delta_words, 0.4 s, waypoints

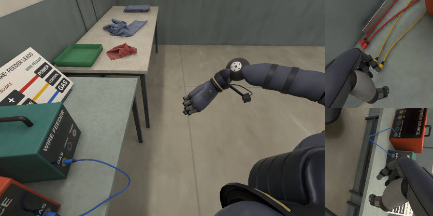R 107 443 437, -43 77 47, -60 14 -79, 22, tips 15 21 124, 15 73 126, 6 43 74, -10 40 66, -21 39 59. L -587 527 -365, 8 99 -10, 98 -9 -19, 22, tips 15 -21 124, 16 -73 126, 7 -44 74, -10 -40 66, -21 -39 60. Base. Head -31 46. Camera 663, 0 72 70, 100 0 0

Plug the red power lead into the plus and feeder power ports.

R away 1 cw 1 open 1t500501500i500500500m500500500r500500500l500500500 L left 80 down 20 near 10 tipnear 11 ccw 2 tipleft 3t500499500m500500500r500500500l500500500 B500500500
